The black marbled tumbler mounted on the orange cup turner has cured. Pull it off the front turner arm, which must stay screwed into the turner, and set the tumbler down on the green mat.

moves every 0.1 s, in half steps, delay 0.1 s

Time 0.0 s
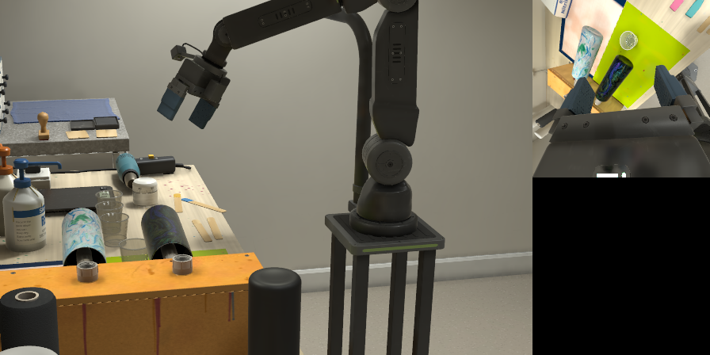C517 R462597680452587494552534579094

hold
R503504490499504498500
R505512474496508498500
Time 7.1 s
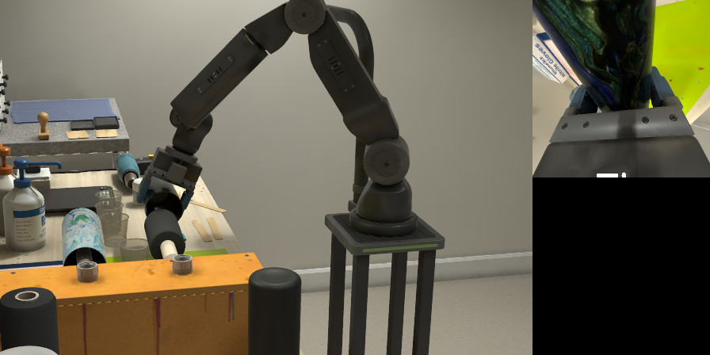C517 R450645688461590480590541511075

R522476499463504497500
R522478499465502496500
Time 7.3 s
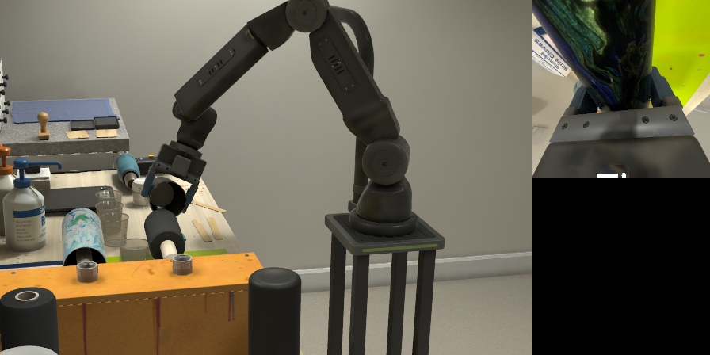C517 R452643688462587468591541504075

R522480496465502496500
R522482496464504495500
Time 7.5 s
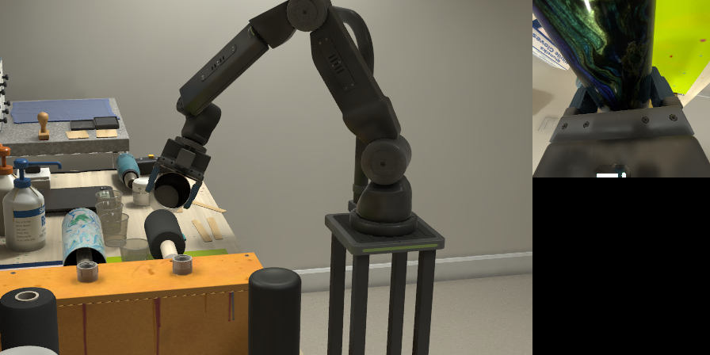C517 R454640687463582457592540498075

R522482496462504496500
R522484496463504497500
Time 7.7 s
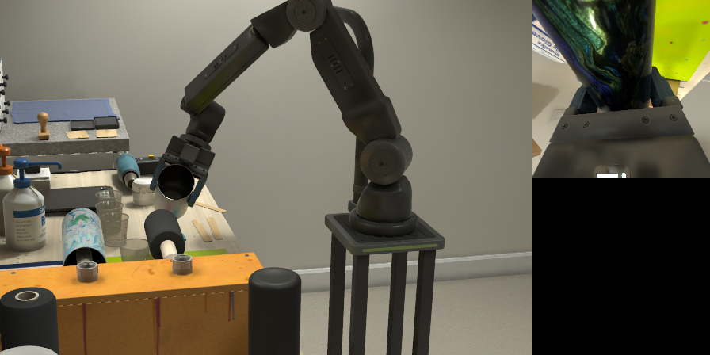C517 R457638687463576446592538491075

R521484495465504496500
R521486495464502495500
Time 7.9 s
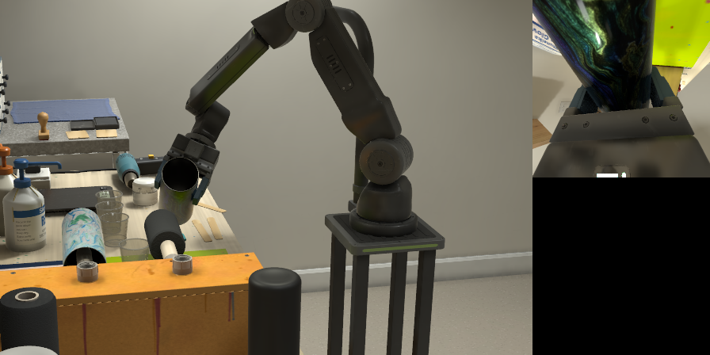C517 R459637686463568437592535484075

R521488495465502496500
R518490494463504497500
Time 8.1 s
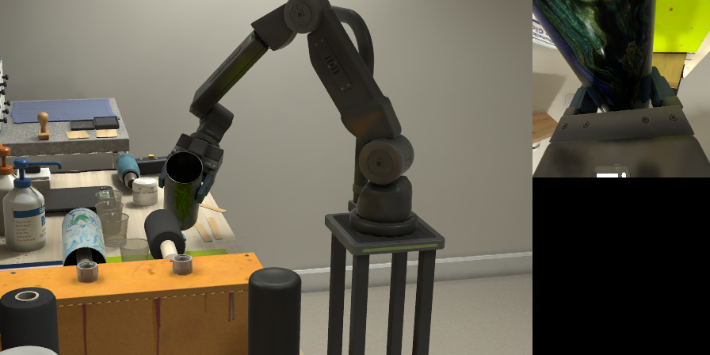C517 R461635686464560428593531479075

R515490494463504497500
R515492494464504495500
